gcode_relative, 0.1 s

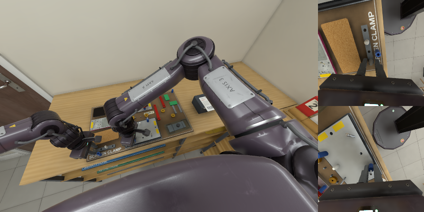R 346 61 55, 0 0 -100, -93 38 0, 14. L 355 272 42, 0 0 -100, -97 26 0, 24. Base. Camera 126 -17 628, 57 -16 -81, -27 -96 0

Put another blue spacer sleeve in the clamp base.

T1 G91 G1 X0.0 Y0.0 Z0.0 A0.0 B0.0 C0.0 S24.0
T2 G91 G1 X0.0 Y0.0 Z0.0 A0.0 B0.0 C0.0 S0.0
